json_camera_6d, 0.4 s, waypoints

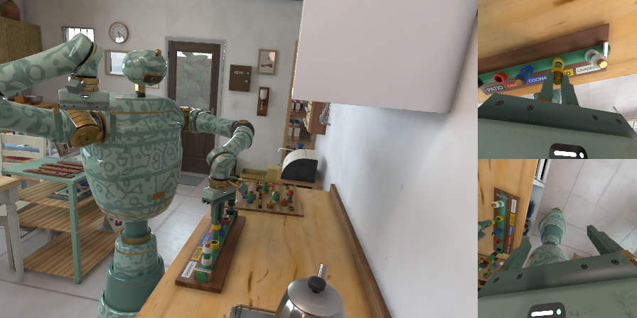R -395 -57 770, -8 96 26, -90 4 -43, 110. L -74 205 993, -8 96 27, -60 17 -78, 16. Base. Camera 619, 8 -96 -26
{"right": {"position": [-0.395, -0.057, 0.770], "rotation": [0.428, 0.268, -0.863, -0.900, 0.040, -0.434], "gripper": 0.110}, "left": {"position": [-0.074, 0.205, 0.993], "rotation": [0.796, 0.224, -0.563, -0.600, 0.169, -0.782], "gripper": 0.016}, "base": [0.000, 0.000, 0.000]}

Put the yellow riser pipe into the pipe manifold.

{"right": {"position": [-0.395, -0.057, 0.770], "rotation": [0.428, 0.268, -0.863, -0.900, 0.039, -0.434], "gripper": 0.110}, "left": {"position": [-0.077, 0.220, 0.997], "rotation": [0.796, 0.224, -0.562, -0.600, 0.169, -0.782], "gripper": 0.000}, "base": [0.000, 0.000, 0.000]}
